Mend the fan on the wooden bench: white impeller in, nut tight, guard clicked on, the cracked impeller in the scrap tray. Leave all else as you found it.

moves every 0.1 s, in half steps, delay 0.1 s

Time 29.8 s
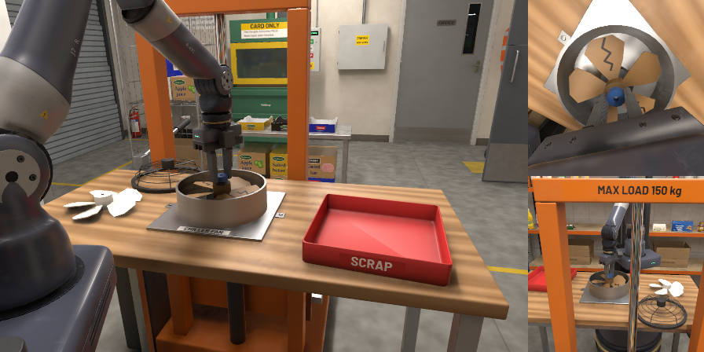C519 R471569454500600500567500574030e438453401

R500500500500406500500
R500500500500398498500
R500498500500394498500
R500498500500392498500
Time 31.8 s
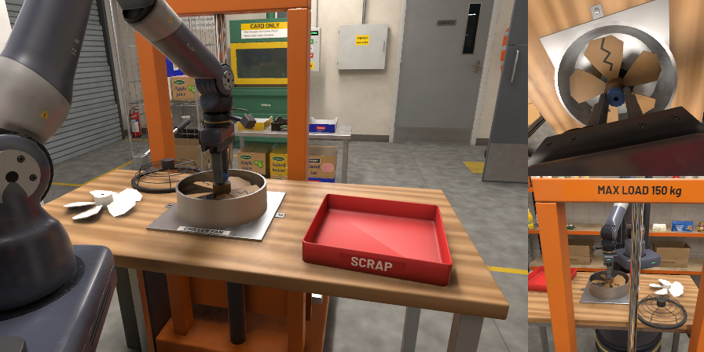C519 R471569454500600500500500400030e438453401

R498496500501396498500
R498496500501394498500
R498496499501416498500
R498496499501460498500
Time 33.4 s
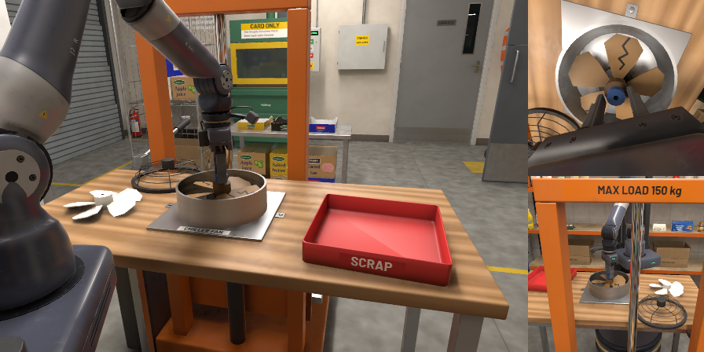C519 R471569454500600500506500400041e437453401

R500500500502604500500
R500500500502604501500
R500500498500606502500
R500500498500604500500
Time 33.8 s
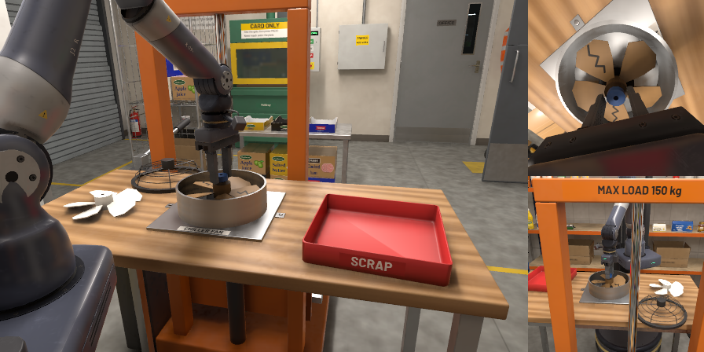C519 R471569454500600500434500425041e437453401

R500500498502604500500
R500500498502606501500
R500498498500606502500
R500498500500604500500
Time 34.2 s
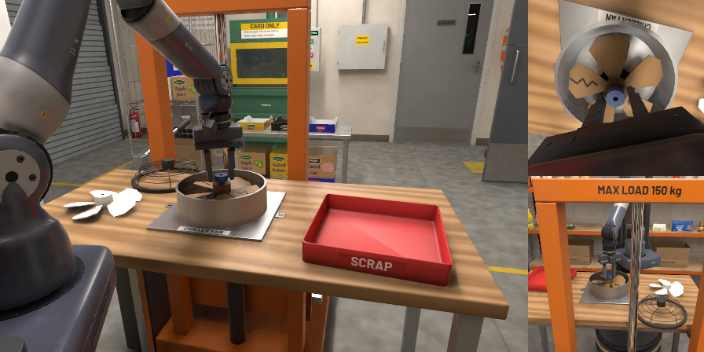C519 R471569454500600500400500494041e437453401

R500500500500606500500
R500500500502604501500
R500500498502604501500
R500498498502606500500
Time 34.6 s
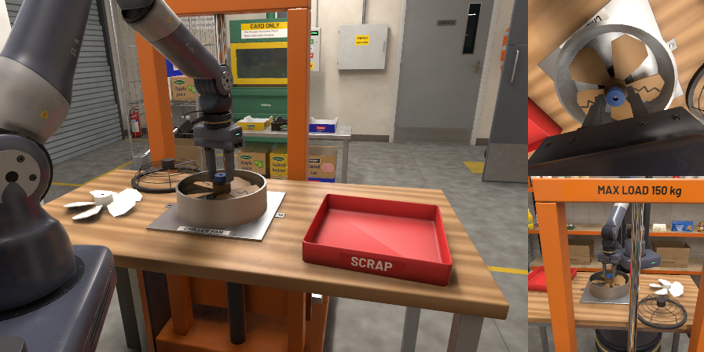C519 R471569454500600500432500574041e438453401

R500498498500606500500
R500498500500604502500
R500500500502606501500
R500500498502604500500
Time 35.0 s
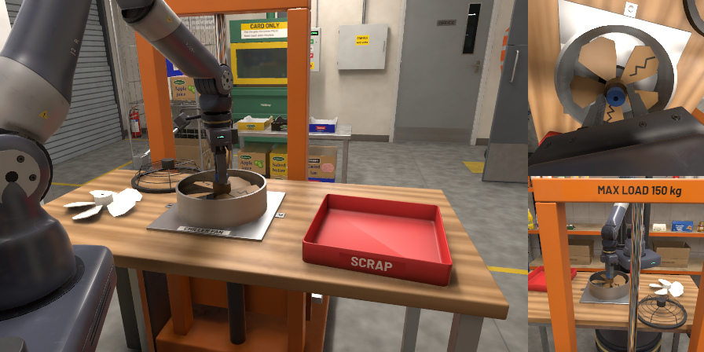C519 R471569454500600500494500600041e438453401

R500498498500604500500
R498498500500604502500
R500500500502600501500
R500500498502560500500
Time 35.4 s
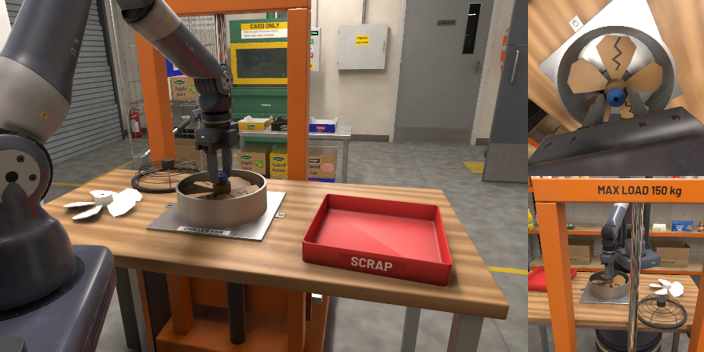C519 R471569454500600500565500576041e438453401

R500500498500522500500
hold
hold
R500498498500500500460
hold
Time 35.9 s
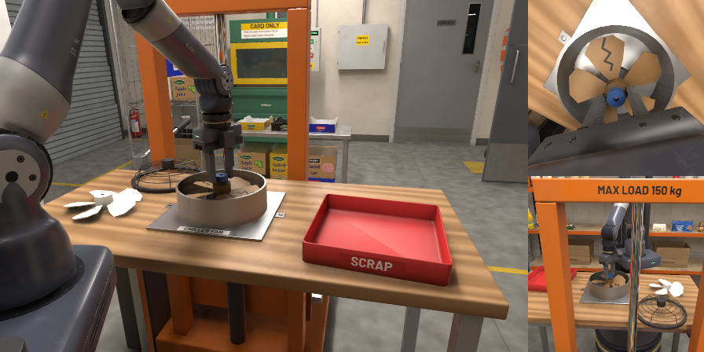C519 R471569454500600500572500569041e438453401

hold
hold
R500500500500492500500
R500498500500456498500
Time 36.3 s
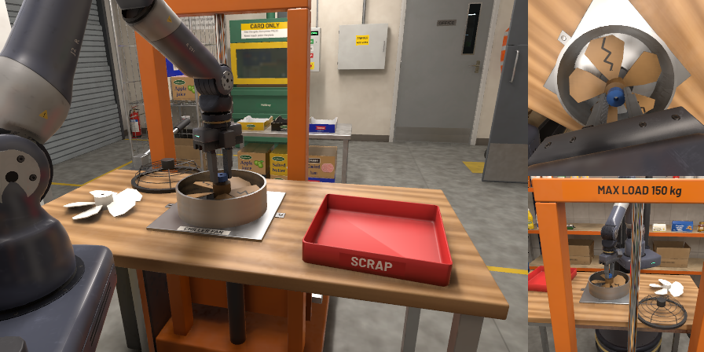C519 R471569454500600500570500571030e438453401

R500498500500418498500
R500498500500398498500
R500498500500394498500
R500498500500396498500
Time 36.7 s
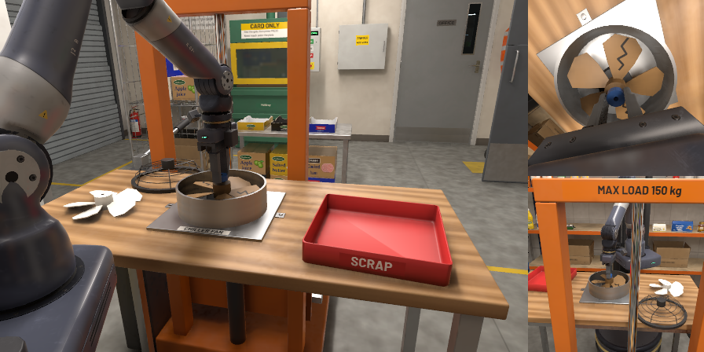C519 R471569454500600500519500598030e438453401

R500498500500394498500
R500498500500394498500
R500498500500394498500
R500498500499394496500
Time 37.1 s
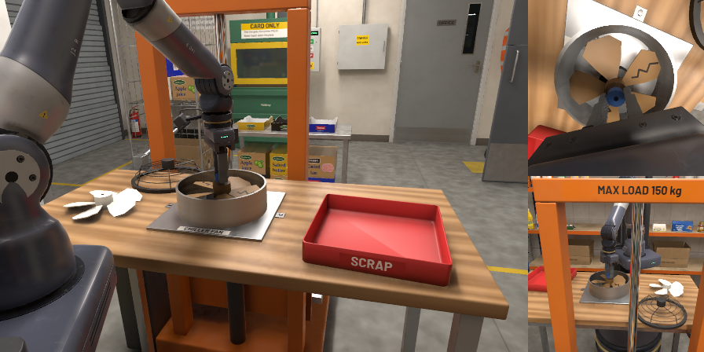C519 R471569454499600500445499583030e438453401

R500498500499394496500
R500496500499392496500
R500496500499396496500
R500496500499396496500
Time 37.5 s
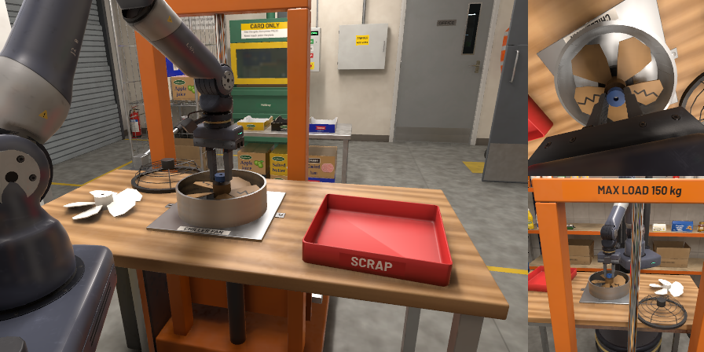C519 R471569454499600500400499510030e438453401

R500496500499394496500
R500496500499396496500
R500496500499396496500
R500496500501394496500
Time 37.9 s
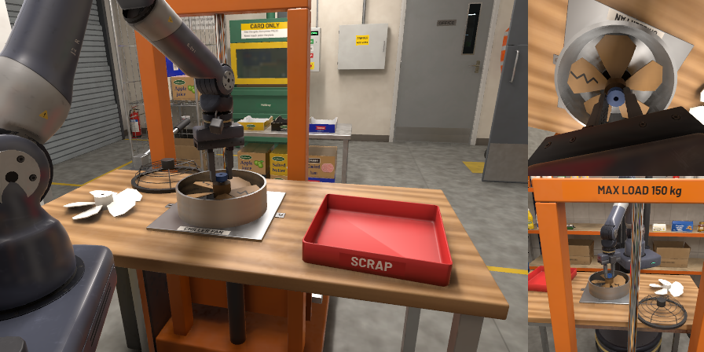C519 R471569454499600500417499445030e438453401

R500496500501394496500
R500496500501396498500
R498496500501396498500
R498496500501394498500
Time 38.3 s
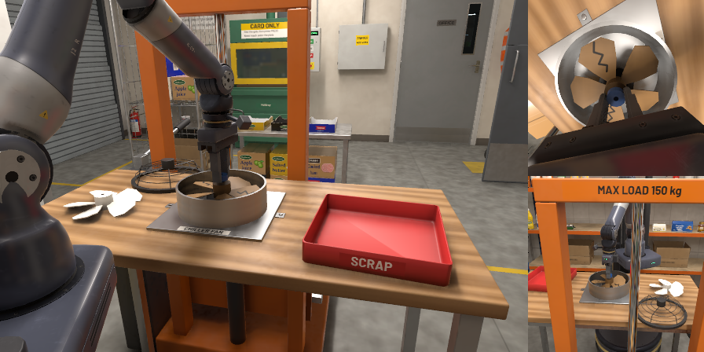C519 R471569454500600500490500400030e438453401

R500496500500396498500
R500498500500396498500
R500498498500402500500
R500498500500440500500
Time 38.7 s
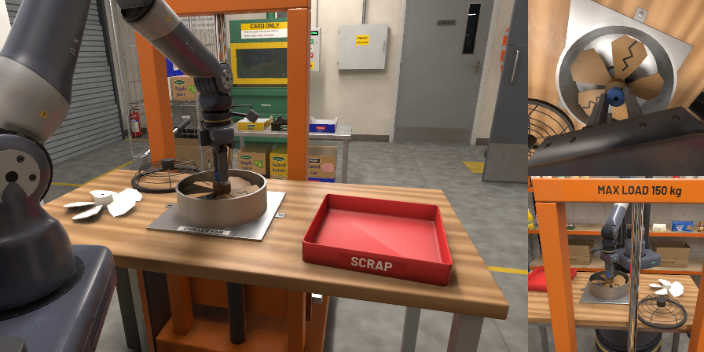C519 R471568454501600500555500417030e437453400

R500500498500478500500
hold
hold
R500498500500500500511
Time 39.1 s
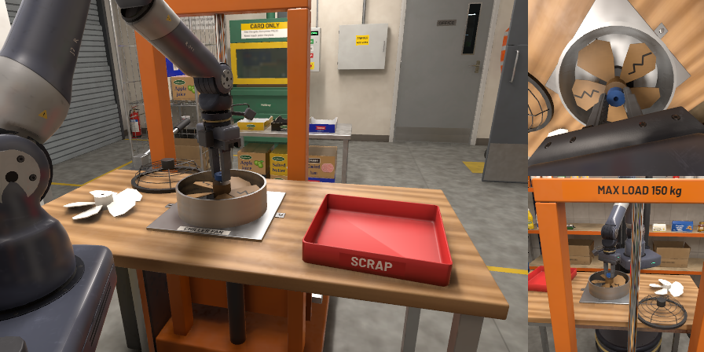C519 R471568454500600500570500428030e437453400

hold
hold
hold
R500500498500508500500
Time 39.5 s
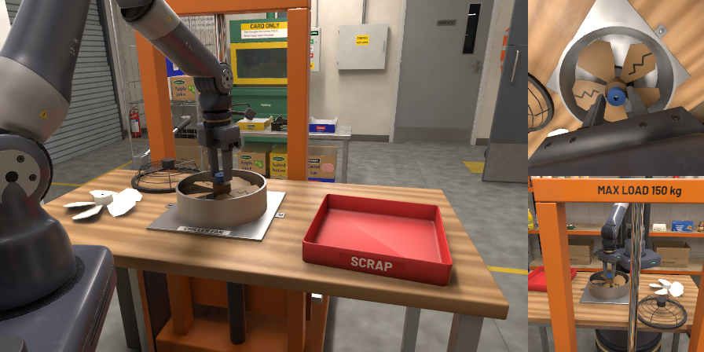C519 R471568454500600500570500428041e437453400

R500500498500542500500
R500500498500578500500
R500500498502596500500
R500500500502600501500
